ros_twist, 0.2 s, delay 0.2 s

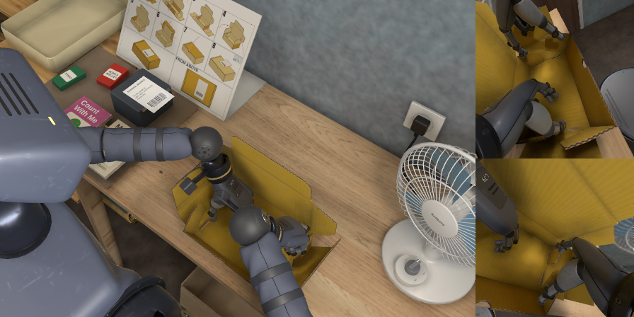R 433 -129 82, -11 -9 -99, 98 -16 -9, 96, tips 15 -12 123, 24 106 124, 6 105 126, -10 40 66, -21 39 59. L 438 24 22, -20 12 -97, -22 96 16, 50, tips 15 -14 124, 24 -82 126, 6 -77 124, -10 -40 66, -22 -39 60. Base. Camera -30 -393 1116, 46 38 -80, 64 -77 1

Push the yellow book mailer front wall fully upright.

right_twist: {linear: {x: -0.001, y: -0.003, z: -0.001}, angular: {x: 0.00, y: 0.00, z: 0.00}}
right_gripper: {position: 0.096}
right_thumb: {thumb_x: 0.000, thumb_y: 0.000, thumb_z: 0.000}
right_index: {index_x: 0.000, index_y: 0.000, index_z: 0.000}
right_middle: {middle_x: -0.004, middle_y: 0.004, middle_z: -0.005}
right_ring: {ring_x: 0.000, ring_y: 0.000, ring_z: 0.000}
right_little: {little_x: 0.000, little_y: 0.000, little_z: 0.000}
left_twist: {linear: {x: 0.005, y: 0.000, z: 0.002}, angular: {x: -0.03, y: 0.18, z: -0.14}}
left_gripper: {position: 0.054}
left_thumb: {thumb_x: 0.000, thumb_y: 0.000, thumb_z: 0.000}
left_index: {index_x: -0.004, index_y: 0.018, index_z: 0.000}
left_middle: {middle_x: -0.001, middle_y: -0.007, middle_z: 0.003}
left_ring: {ring_x: 0.000, ring_y: 0.000, ring_z: 0.000}
left_little: {little_x: 0.000, little_y: 0.000, little_z: 0.000}
cmd_vel: {linear: {x: 0.000, y: 0.000}, angular: {z: 0.00}}
